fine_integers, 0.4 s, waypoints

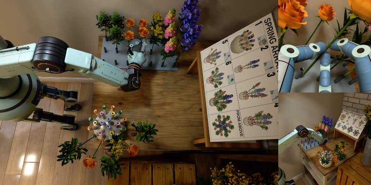R 627 225 157, 20 97 -10, 98 -20 0, 9, tips 0 -6 143, 12 9 147, -14 9 147. Base. Camera 589 -324 955, 4 32 -95, 100 1 4
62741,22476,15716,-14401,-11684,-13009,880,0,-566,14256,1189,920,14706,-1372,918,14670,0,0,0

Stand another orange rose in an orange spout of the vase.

62653,15539,16577,-18117,-9837,-15692,0,0,511,13575,899,64,14431,-1168,156,14418,4,-6,0
